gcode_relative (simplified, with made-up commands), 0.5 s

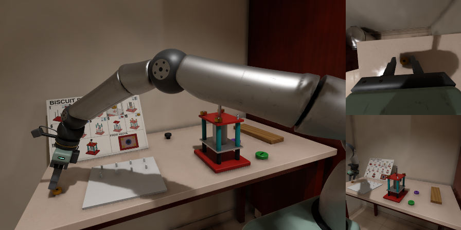R 562 572 46, 0 43 -90, 100 1 0, 40. Base. Camera -114 386 387, 92 -31 -24, -34 -94 -6

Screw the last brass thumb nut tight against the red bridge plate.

G91 G1 X2.0 Y-3.9 Z-27.6 A0.0 B0.0 C0.0 S51.2
